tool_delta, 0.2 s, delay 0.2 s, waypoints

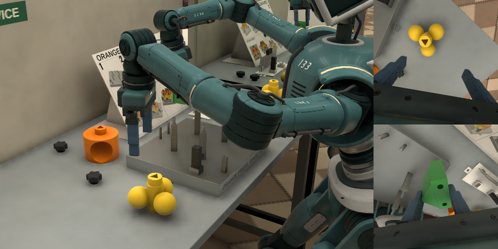R -4 465 1381, 26 96 6, -25 1 97, 47. L -96 435 916, 0 100 0, -15 0 -99, 110. Base. Camera 644, 0 40 92, 100 -1 0

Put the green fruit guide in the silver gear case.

R545440488484500441490 L500499500 B499500500
